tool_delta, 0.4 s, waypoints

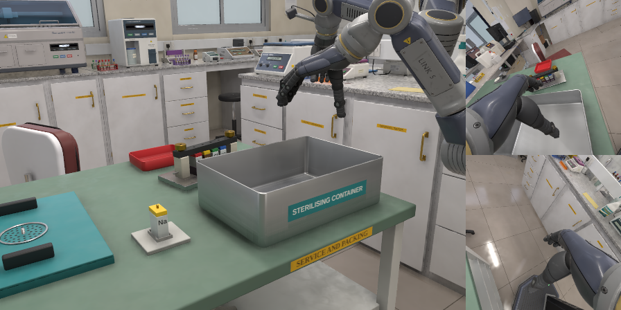R 245 145 1218, -15 99 -6, 32 11 94, 96, tips 15 -12 123, 21 106 124, 4 106 125, -13 107 122, -28 104 102. L 160 151 813, -5 97 25, 84 18 -51, 96, tips 15 12 123, 21 -106 124, 4 -106 125, -13 -107 122, -28 -104 102. Base. Camera 347, -1 30 95, 100 3 0

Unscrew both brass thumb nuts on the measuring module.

R500501500 L501500500 B583428548
